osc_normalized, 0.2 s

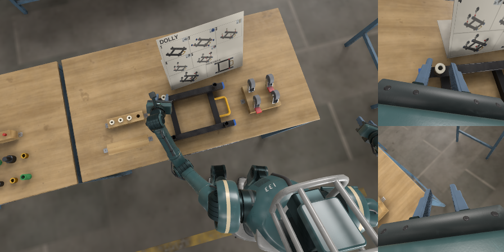R 393 -421 1060, 64 -25 -73, -36 -93 0, 38. L 520 483 973, 73 -2 -68, -2 -100 0, 36. Base. Camera 196 344 1990, 17 1 -98, 2 -100 0

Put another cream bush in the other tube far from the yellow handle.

[0.000, 0.000, 0.000, 0.000, 0.000, 0.000, 0.30, -0.096, 0.170, 0.082, 0.001, 0.012, 0.090, 0.34, 0.000, 0.000, 0.000]
